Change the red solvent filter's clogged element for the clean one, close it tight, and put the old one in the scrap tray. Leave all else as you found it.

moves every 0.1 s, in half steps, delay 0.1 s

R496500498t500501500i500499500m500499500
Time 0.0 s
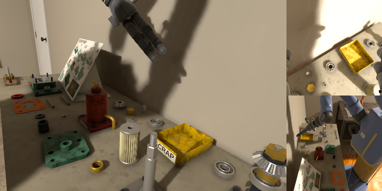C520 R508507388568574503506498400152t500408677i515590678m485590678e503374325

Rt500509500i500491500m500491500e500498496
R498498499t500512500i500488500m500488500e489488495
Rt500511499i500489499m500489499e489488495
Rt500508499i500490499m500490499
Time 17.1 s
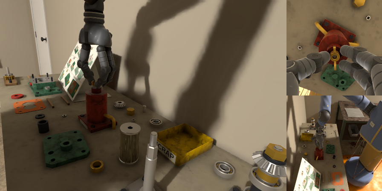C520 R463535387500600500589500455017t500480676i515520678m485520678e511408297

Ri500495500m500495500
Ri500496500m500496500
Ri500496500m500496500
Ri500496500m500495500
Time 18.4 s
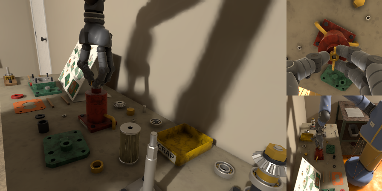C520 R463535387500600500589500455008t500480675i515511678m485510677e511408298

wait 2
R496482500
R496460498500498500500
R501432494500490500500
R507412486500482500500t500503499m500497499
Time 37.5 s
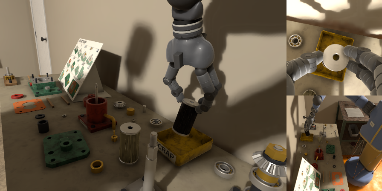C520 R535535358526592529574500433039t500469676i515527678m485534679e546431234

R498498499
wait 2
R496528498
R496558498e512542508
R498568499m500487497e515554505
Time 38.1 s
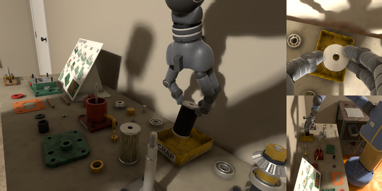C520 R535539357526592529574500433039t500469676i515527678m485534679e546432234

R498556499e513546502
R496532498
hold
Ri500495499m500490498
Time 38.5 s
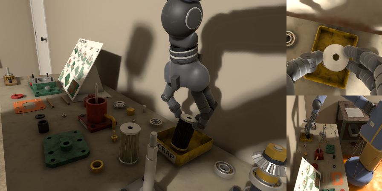C520 R535548358526592529574500433038t500469677i515526677m485533678e548439236

hold
Rt500507498i500496499m500493498
Rt500502500i500499500m500497500
Rt500499500i500501500m500501500
Rt500498500i500502500m500502500
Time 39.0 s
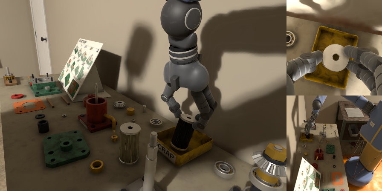C520 R535548358527592529574500433039t500468677i515526677m485534678e548439236

Rt500497500i500504501m500503500
Rt500496500i500505501m500504500
Rt500491500i500515502m500509500
R496504498i500517502m500509500
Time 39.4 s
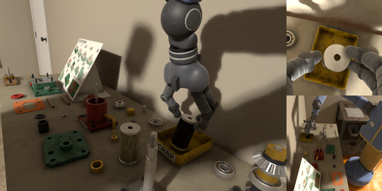C520 R535548358527592529574499433046t500465677i515529676m485537678e548440236

R498488499i500516502m500508499
R498462499i500510501m500504499
R484442492505498496500i500501500m500498500
R462440483509496491500i500495500m500495500
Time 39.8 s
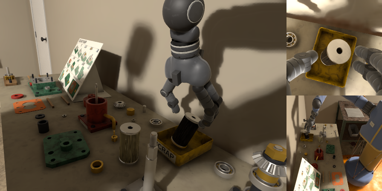C520 R535543358526592529574500433068t500458677i515548679m485547678e548439235

R438458473512494490500e498488470
R420484468508494493500i500496500m500497500e499488479
R413504464504492497500
R412514466498492499500
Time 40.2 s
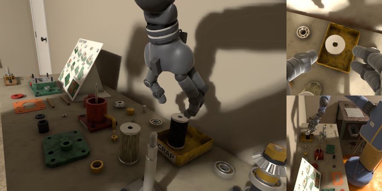C520 R522536352530588537577500436063t500457677i515543678m485542678e547435230

R411520464495492502500
R410520465493492505500
R420518468492494507500e494488520
R433516473489496508500e494484520
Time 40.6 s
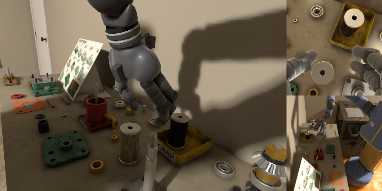C520 R503540344527589536581500441062t500457677i515542678m485542678e547434234

R455510482490496506500
R479504492
hold
hold
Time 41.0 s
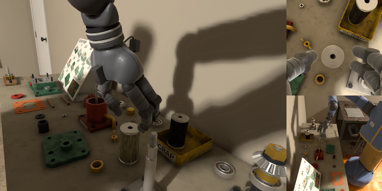C520 R496542341523592532582499443062t500457677i515542678m485542678e545431239

hold
hold
R496502500
R494502499
hold
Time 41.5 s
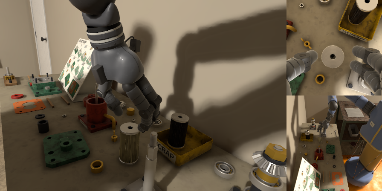C520 R496542341523592532582500443062t500457677i515542678m485542678e545431239

hold
R497504501
R495520502
R495536502
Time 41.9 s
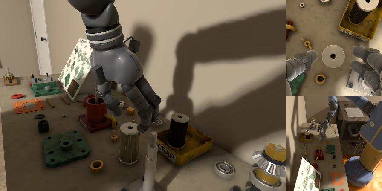C520 R495542341523592532582500443062t500457677i515542678m485542678e545431239

R495540502
R496534500
R496518498502500501500
hold
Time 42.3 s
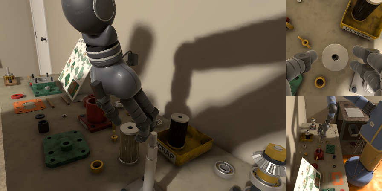C520 R495549342523592532582499443062t500457677i515542678m485542678e546435243

hold
hold
R497500501t500504500i500495500m500496500
Rt500505500m500495500
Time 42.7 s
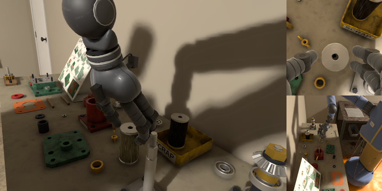C520 R495550341522592532582500443062t500458677i515542678m485542678e546436242

Rt500505500i500495500m500495500
Rt500505500i500494500m500495500
Rt500505500i500494500m500495500
Rt500505500i500494500m500495500
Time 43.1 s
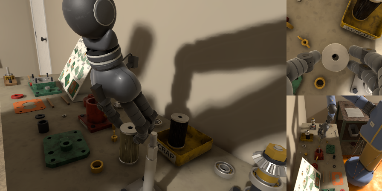C520 R495550342522592532582500443049t500464677i515535678m485536678e546436242

Rt500505500i500494500m500495500
Rt500503499i500498499m500499500
Rt500506498i500495498m500496499
Rt500510497i500493498m500493498
Rt500510497i500492498
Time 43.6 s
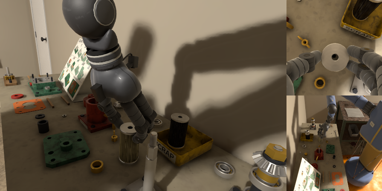C520 R495550342522592532582500443045t500466677i515533678m485534678e546436242

Rt500510497i500491498m500492498
hold
hold
R496470500501498498500e498482481
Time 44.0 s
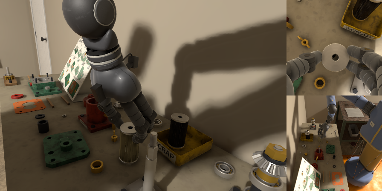C520 R495550342522592532582500443043t500467676i515532678m485533678e546436242

R495438502505496496500e498472470
R487412507507492495500e495468466
R482406518507488495500e491464473
R474408534504488497500e485456495
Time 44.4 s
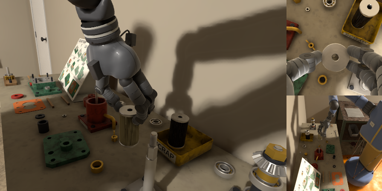C520 R494536343523590537585500447043t500467676i515532678m485533678e545431238

R463418546503488499500e478452516
R453430561503488499500
R448442568501488498500
R442454574501488498500
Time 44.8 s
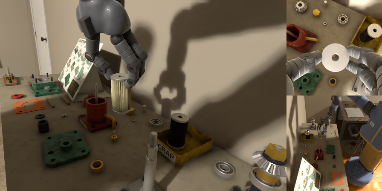C520 R486519354521589541589500455043t500467676i515532678m485533678e540420243

R439466576503488499500e472468564
R438472578503488499500e468472567
R437476580502488501500e467476569
R440482577496488503500e466482570
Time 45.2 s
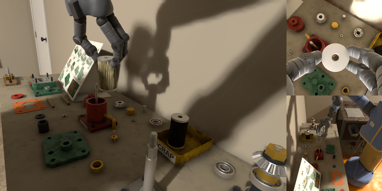C520 R473512371518589543593499463043t500467676i515532678m485533678e532411259

R446486571491488504500e465486570
R456496556491490504500e471494557
R469504538494494504500
R484506519
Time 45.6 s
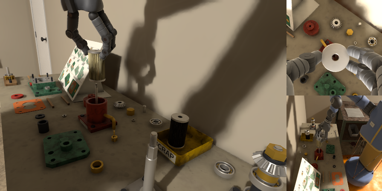C520 R463510385512592538595500470043t500467676i515532678m485533678e524407275

hold
hold
hold
R496510500496500498500
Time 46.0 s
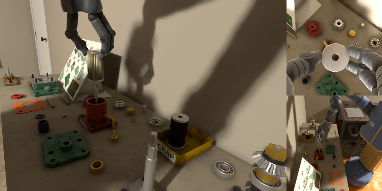C520 R462511387512592538596500470043t500467676i515532678m485533678e523407278

R496520503493500496500
R498528504
R498534499
R497544496
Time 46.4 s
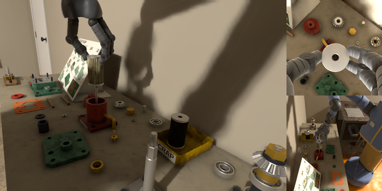C520 R462515387513593535596498470043t500467676i515532678m485533678e522408281

R497552496
R498560499e508530515
R497566501e507532517
R496568500e509536518
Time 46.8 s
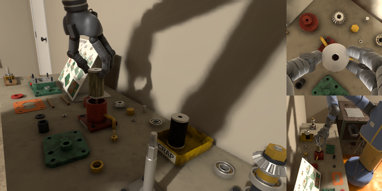C520 R462525387513593535595498470043t500467676i515532678m485533678e523414285

R496566498
R496560498
R497554496
R498542499
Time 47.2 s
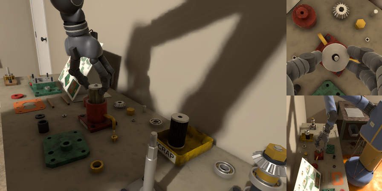C520 R462541387513593535595498470043t500467676i515532678m485533678e524421289

R498534499
R498518499
R496506498
R496500498
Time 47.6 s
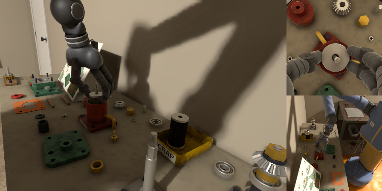C520 R462547387513593535595498470043t500467676i515532678m485533678e525426291

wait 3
Rt500505499i500496499m500496499
Rt500499500i500499500m500499500
R498498499t500499500i500502500m500502500
Rt500498500i500503500m500503500
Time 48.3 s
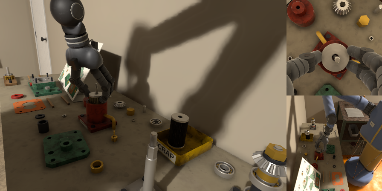C520 R462547387513593535595498470044t500466676i515533678m485533678e525426291

Rt500497500i500504500m500504500
Rt500493500i500508500m500507500
Rt500493500i500506500
hold
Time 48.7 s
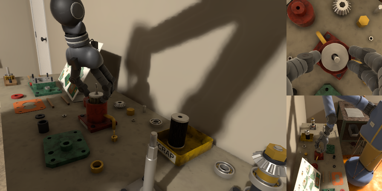C520 R462546387513593535595498470051t500463676i515536678m485537678e525426291

hold
R496470498t500494500i500506500m500506500e494478490
R496438500t500488500i500512500m500511500
R490424511503494499500t500490500
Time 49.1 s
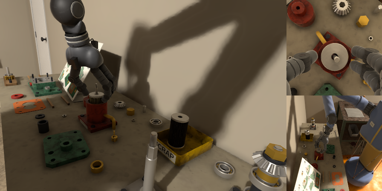C520 R462546387513593535595498470062t500457676i515541678m485542678e525424290

R486436527507486499500
R476478555514478498500
R469524578519472498500
R464554587516470499500e504556536
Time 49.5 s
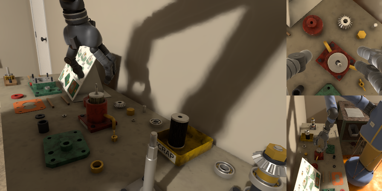C520 R459532393510591541598499480083t500447676i515552678m485552678e524420288

R464562587512468499500e501556538
R464566583504468502500e492556547
R467568578496468503500
R474564565495472502500
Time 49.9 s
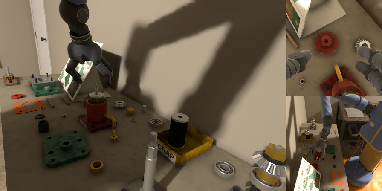C520 R453542410501587549600499499083t500447676i515552678m485552678e522430298

R478558547496478500500
R487536525498488499500
R495514506500496500500
hold
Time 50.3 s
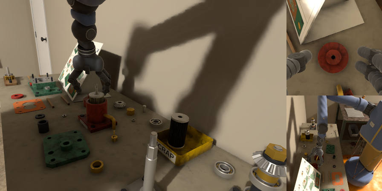C520 R448555423492590544598500518083t500447676i515553678m485552678e518438307

hold
hold
hold
hold
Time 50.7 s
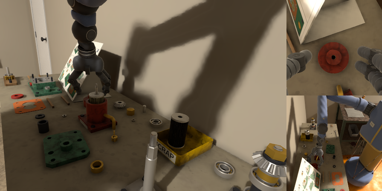C520 R448555423492589544598500518083t500447676i515553678m485552678e519438307

R498502499
hold
hold
hold
R496526498
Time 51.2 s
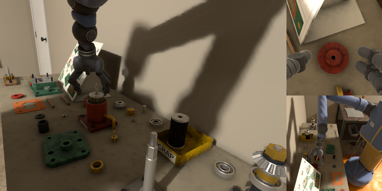C520 R448556423492589544598500518083t500447676i515553678m485552678e519438307

R495550497
R496556498
R498546499
R498526499
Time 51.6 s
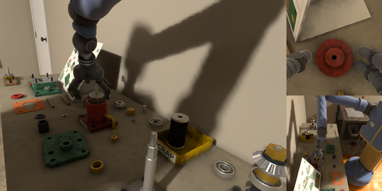C520 R448565423492590544598500518083t500447676i515553678m485552678e519443309

R496508498
R496500498
hold
hold
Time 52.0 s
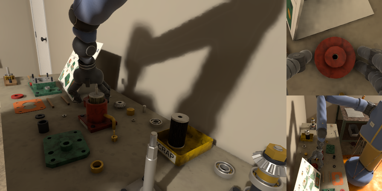C520 R447567423492589544598500518083t500447676i515553678m485552678e519446310

R498500499
Re497494501
R499498497
hold
hold
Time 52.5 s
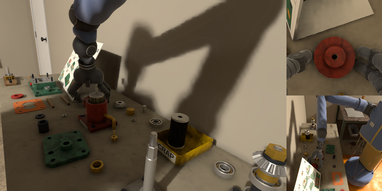C520 R448567423492589544598500518083t500447676i515553678m485552678e519445310

hold
Rt500505500i500495500m500495500
hold
Rt500505500i500495500m500495500
Rt500505500i500495500m500495500
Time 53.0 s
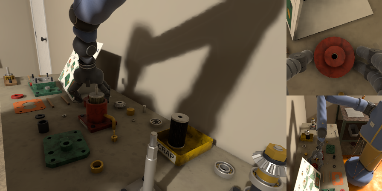C520 R448567423492589544598500518077t500450676i515549678m485549678e519445309

Rt500505500i500495500m500495500
Rt500499500i500495500m500495500
Rt500501500i500499500m500499500
Rt500506499i500497499m500497499
Rt500511499i500494499m500494499
Rt500514498i500491499m500492499
Rm500491499
